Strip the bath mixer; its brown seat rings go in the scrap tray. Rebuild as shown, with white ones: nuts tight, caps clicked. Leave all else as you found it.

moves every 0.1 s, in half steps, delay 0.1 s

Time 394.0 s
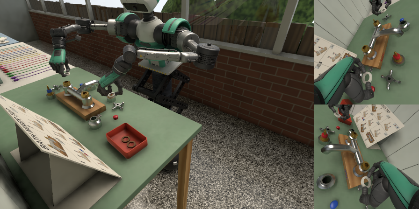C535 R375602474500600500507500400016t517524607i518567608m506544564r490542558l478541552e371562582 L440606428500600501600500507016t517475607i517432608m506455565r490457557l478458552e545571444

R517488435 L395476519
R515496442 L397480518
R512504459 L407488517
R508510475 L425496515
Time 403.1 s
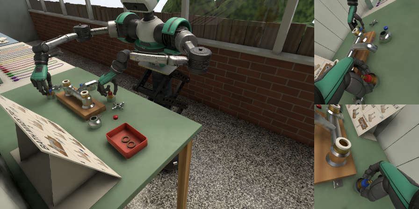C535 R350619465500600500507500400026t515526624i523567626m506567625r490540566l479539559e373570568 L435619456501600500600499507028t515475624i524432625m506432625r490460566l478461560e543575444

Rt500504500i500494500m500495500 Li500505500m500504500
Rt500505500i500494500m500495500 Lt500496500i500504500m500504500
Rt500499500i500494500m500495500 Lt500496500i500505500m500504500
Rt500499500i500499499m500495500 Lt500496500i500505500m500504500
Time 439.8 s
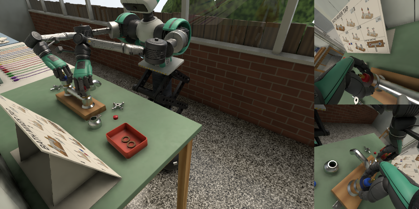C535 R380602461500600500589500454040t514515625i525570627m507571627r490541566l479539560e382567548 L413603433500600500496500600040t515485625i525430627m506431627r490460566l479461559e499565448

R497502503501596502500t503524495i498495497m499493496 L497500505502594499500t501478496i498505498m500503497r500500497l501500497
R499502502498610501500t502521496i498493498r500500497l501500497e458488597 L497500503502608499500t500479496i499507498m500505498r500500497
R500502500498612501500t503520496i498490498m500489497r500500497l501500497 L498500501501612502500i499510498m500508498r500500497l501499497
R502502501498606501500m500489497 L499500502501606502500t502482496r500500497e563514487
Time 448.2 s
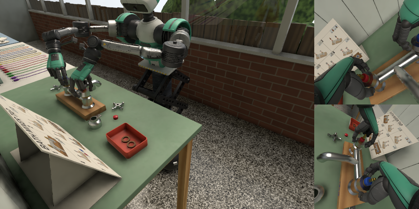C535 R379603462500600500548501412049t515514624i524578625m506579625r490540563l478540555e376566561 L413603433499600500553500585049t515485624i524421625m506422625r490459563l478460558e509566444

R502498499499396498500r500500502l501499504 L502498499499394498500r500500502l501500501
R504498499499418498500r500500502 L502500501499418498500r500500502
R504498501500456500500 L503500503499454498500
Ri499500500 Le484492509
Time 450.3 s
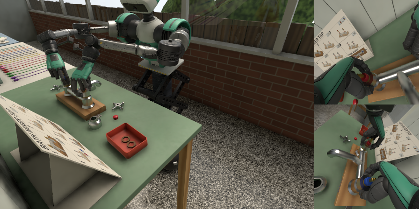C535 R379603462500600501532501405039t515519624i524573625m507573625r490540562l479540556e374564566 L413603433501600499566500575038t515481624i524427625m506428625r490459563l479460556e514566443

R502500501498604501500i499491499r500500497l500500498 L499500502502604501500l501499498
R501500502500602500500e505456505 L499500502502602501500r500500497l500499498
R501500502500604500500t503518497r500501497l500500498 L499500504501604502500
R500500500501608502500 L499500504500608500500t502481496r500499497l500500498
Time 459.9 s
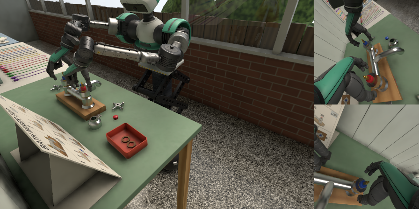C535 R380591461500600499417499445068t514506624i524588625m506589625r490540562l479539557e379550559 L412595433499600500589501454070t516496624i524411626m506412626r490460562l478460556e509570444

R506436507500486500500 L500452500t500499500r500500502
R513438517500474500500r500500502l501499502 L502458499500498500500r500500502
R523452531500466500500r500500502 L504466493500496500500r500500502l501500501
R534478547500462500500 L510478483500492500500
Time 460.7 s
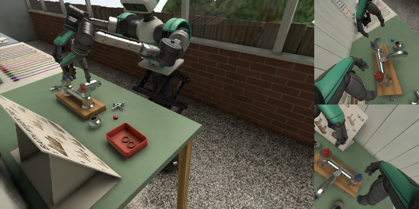C535 R389581474499600499445499417069t515505624i524588625m506589625r490540566l479539559e374551575 L416586425499600500594501465069t515495624i524411626m506412626r490460566l479461559e512566444

R530558539499462498500 L533542439500474500500
R527562536499460498500 L530550444500474500500
R523566531502460499500 L527556449500474500500
R522568525502462499500 L524562454500474500500
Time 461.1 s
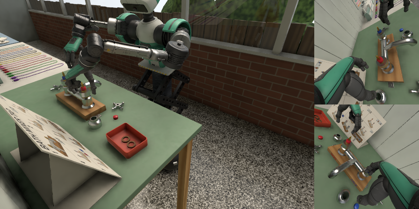C535 R395593482499600499470499405069t515505624i524588625m506589625r490540566l479539559e371558586 L423595413499600500598501483069t515495624i524411626m506412626r490460566l478461560e519570442

R518570520499462498500 L522566461500474500500
R513574517499462498500e498530530 L517566470500476500500
R508566512500466500500e500520521 L509560481498478501500
R504552505500474500500 L504548491498484499500
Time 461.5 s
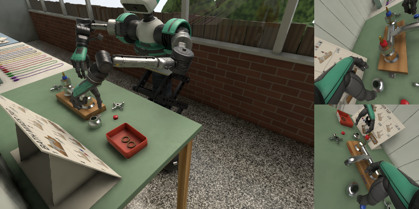C535 R398608486499600499496499400069t515505624i524588625m506589625r490540566l479539559e371564591 L427608406499600501600501500069t515495624i524411626m506412626r490460566l478461560e524575442

R501534502500484500500 L503530497500490500500
L502512499500496500500
R500502500500498500500 L500502500
hold
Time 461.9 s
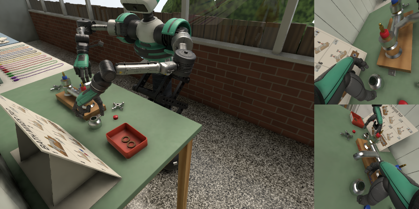C535 R399614486499600499506499400069t515505624i524588625m506589625r490540566l479539559e371566592 L427614405500600500600500507069t515495624i524411626m506412626r490460566l478461560e525577442

hold
R499516504501500498500 L502516501
R500532506 L503532503500498500500
R499542504 L503544503
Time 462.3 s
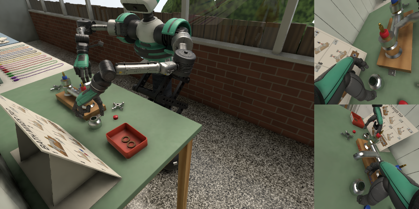C535 R399616487500600500507500400069t515505624i524588625m506589625r490540566l479539559e371567592 L427616405500600500600500506069t515495624i524411626m506412626r490460566l478461560e526578442

R501542502 L501542502e504510501
R500540500 L501542502e504508501
R500536500 L500534500
R500522500 L500522500
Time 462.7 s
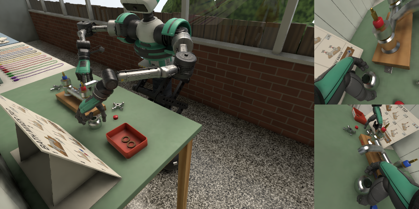C535 R399624487500600500507500400069t515505624i524588625m506589625r490540566l479539559e371570592 L427624405500600500600500507069t515495624i524411626m506412626r490460566l478461560e527580443

hold
hold
hold
Rt500505500i500495500m500495500 Lt500495500i500503500m500505500
hold
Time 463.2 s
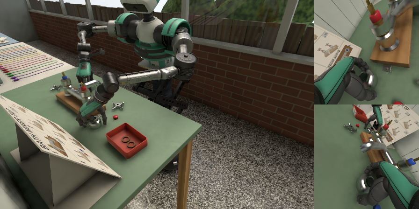C535 R399626487500600500507500400067t515506624i524587625m506588625r490540566l479539559e371571592 L427626405500600500600500507067t515494624i524412626m506412626r490460566l478461560e527581443

Ri500495500m500495500 Li500503500m500505500
Rt500504500i500495500m500495500 Lt500496500i500504500m500505500
Rt500504500i500495500m500495500 Lt500496500m500505500
Rt500504500i500495500m500495500 Lt500496500i500504500m500505500
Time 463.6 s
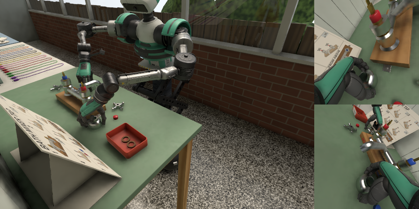C535 R399626487500600500507500400054t515512624i524580625m506581625r490540566l479539559e371571592 L427626405500600500600500507056t515489624i524417626m506419626r490460566l478461560e527581443

Rt500504500i500495500m500495500 Lt500496500i500504500m500506500
Rt500504500i500495500m500495500 Lt500496500i500504500m500506500
Rt500501500i500499500m500499500 Lt500501500i500505500m500500499
Rt500506500i499498500m500499500 Li500505500
Rt501511499i499497499m500497499r500500497l500500498 Li500506500
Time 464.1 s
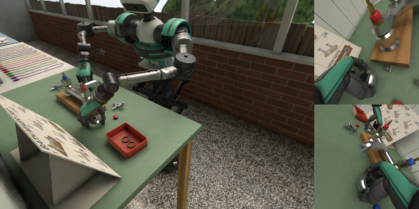C535 R399626487500600500507500400050t515513625i524577626m506578625r490540566l479539559e371571592 L427626405500600500600500507051t515488625i524423626m506422625r490460566l478461560e527581443

Rt501513498i499495499m500495498l501500497 Lt500498500i500501500m500501500
Rr500500497 Lt500492499i500502499m500503500r500500499l501499499
Ri500493499m500493498r500500497l501501497 Lt500487499i499503499m500505499r500500497l501500497
Rm500493499 Lt501487499i499506499m500505499l501500497
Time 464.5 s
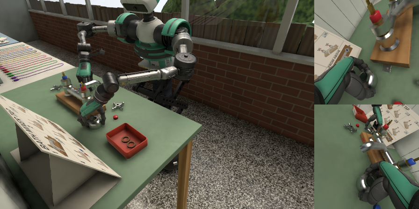C535 R398626487500600500507500400048t515515624i524577625m506578625r490540562l479539556e371571592 L427626405500600500600500507049t515487624i524424625m506423625r490460565l479461558e527581443

Rt500512499r500500497l500500498 Lm500506499r500500497l501500497
R500488500r500501497l500500498 L500488500t501488499i499507499m500507499r500500497l501500497
R500468500 L501468502
R498442499500498500500m500494499r500501497l500501498 L499440504r500500497l500500498
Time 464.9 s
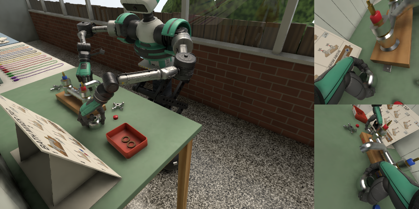C535 R398623487500600500507500400048t515514624i524576625m506577625r490541559l479540553e371570592 L427624405500600500600500507047t516486624i523425625m506423625r490460561l479461555e527580443

R494418493 L496414509
R489400484e501460487 L490398517r500499497l500499498
R483396478t501512499r500501499l500501499 L485394527
R476400467 L481400536
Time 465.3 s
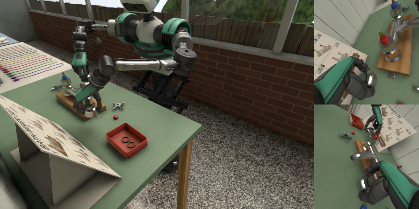C535 R396605484500600500507500400048t515514624i524576625m506577625r490542557l478541552e371563590 L426605408499600500600501507047t516486625i523425625m506423625r490460558l479460553e525573442

R470408459 L476406546r500499499l500499499e479458500
R463414448 L469412559
R457422441 L465422568
R451438435 L463438575r499499499l500499499
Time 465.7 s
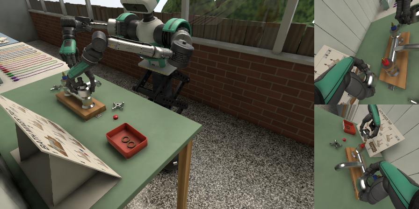C535 R389587474501600500508500400048t515514624i524576625m506577625r490542556l478541551e372558579 L420587420500600500600500507047t516486625i523425625m506423625r490459557l478459552e521565442

R448460433e515480434 L461460575
R457488441 L466486565
R470514461 L476516542
R484538480 L489538522502502499500
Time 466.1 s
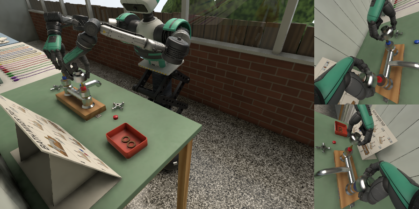C535 R380584462501600500508500400048t515514624i524576625m506577625r490542556l478541551e375556567 L413584432500600500600500507047t516486625i523425625m506423625r490458556l478458551e516564443

R494552493 L498552509e510518497
R499554498 L501554502500500500500
R501550502 L500550500
R501536502 L500538500
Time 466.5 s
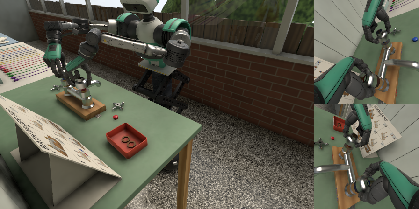C535 R380594461500600500507500400048t515514624i524576625m506577625r490542556l478541551e374560568 L412594433500600500600500507047t516486625i523425625m506423625r490458556l478458551e518568443

R501518502t502513499r500501499l500501500 L502518499
hold
R500498500
hold
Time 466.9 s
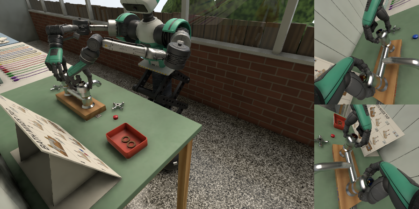C535 R379596461500600500507500400047t516514625i524576625m506577625r490543556l478542551e373562568 L413597433500600500600500507047t516486625i523425625m506423625r490458556l478458551e518569442

L501500502
L499500504503500503500
L500498506
L501498504502500501500
L501498502
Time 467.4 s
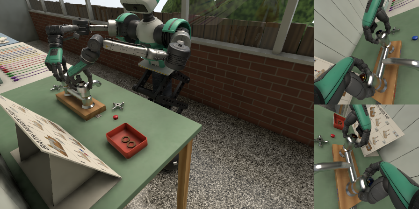C535 R379596461500600500507500400047t516514625i524576625m506577625r490543556l478542551e373562568 L412597434499600502600501507047t516486625i523425625m506423625r490458556l478458551e519569442

hold
hold
R502500501501500502500 L500500500
R502502501502500506500 L500504500
R502506501504500505500 L500508500
